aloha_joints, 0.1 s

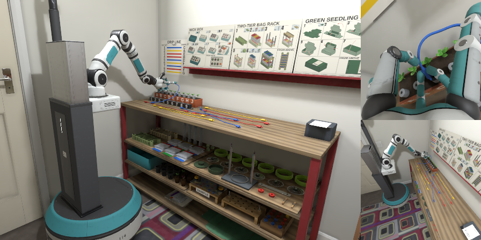R joints -17 38 102 -140 36 -30, 812 148 909, 94 -10 -34, -35 -5 -94, 22, tips 0 -19 133, 110 -36 132, 12 15 132, -11 15 132, -113 -37 129. Torso joints 562. Base. Camera -622 -1312 1173, 71 65 -27, 68 -74 2
[-0.304, 0.669, 1.777, -2.448, 0.621, -0.520, 0.14, 0.000, -0.019, 0.133, 0.110, -0.036, 0.132, 0.012, 0.015, 0.132, -0.011, 0.015, 0.132, -0.113, -0.037, 0.129, 0.562, 0.000, 0.000, 0.000]

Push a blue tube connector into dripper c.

[-0.299, 0.681, 1.768, -2.457, 0.620, -0.513, 0.04, 0.000, -0.018, 0.133, 0.114, -0.037, 0.128, -0.011, 0.008, 0.116, 0.008, 0.013, 0.123, -0.113, -0.036, 0.129, 0.562, 0.000, 0.000, 0.000]
